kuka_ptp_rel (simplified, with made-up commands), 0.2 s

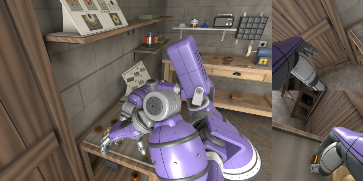R joints 114 29 -91 103 71 -51 20, 514 45 870, 0 0 -100, 53 85 0, 17, tips 15 24 124, 15 70 125, 6 43 74, -10 41 66. L joints 142 79 -51 114 97 -112 35, 370 350 1202, 0 0 -100, -100 0 0, 96, tips 15 12 123, 21 -106 124, 4 -106 125, -13 -107 122. Torso joints 359. Base. Camera 258 654 1592, 20 -85 -49, -98 -22 -2

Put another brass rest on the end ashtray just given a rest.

R: PTP_REL {A1 -0.51, A2 -0.04, A3 -0.18, A4 -0.14, A5 -0.54, A6 0.33, A7 0.02}
R: GRIP(10.7)
R: SET_thumb({thumb_x 0.6, thumb_y 1.2, thumb_z -0.5})
R: SET_index({index_x 0.9, index_y -2.1, index_z -0.5})
